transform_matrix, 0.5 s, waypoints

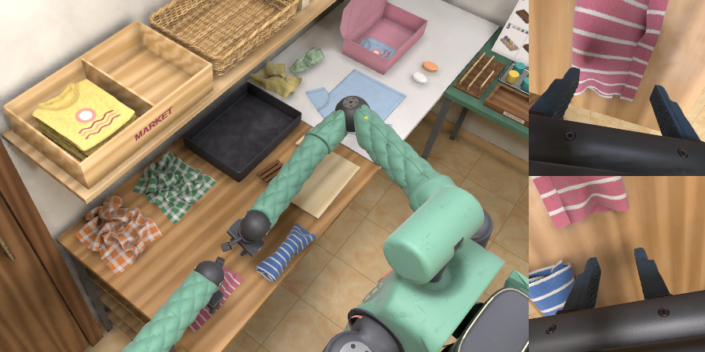R 609 59 910, 31 2 -95, 95 5 31, 40. L 567 263 892, 19 2 -98, -98 -6 -19, 81. Base. Camera -25 700 2474, 39 -46 -80, -73 -68 4
right matrix: -0.054 0.948 0.312 0.609 0.999 0.050 0.022 0.059 0.005 0.313 -0.950 0.910; gripper: 0.040
left matrix: 0.064 -0.979 0.192 0.567 -0.998 -0.062 0.017 0.263 -0.005 -0.193 -0.981 0.892; gripper: 0.081
base: 0.000 0.000 0.000

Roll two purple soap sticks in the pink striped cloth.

right matrix: -0.065 0.982 0.180 0.706 0.998 0.064 0.011 0.003 0.000 0.180 -0.984 0.916
left matrix: 0.059 -0.995 0.079 0.594 -0.998 -0.058 0.012 0.237 -0.008 -0.080 -0.997 0.893; gripper: 0.088
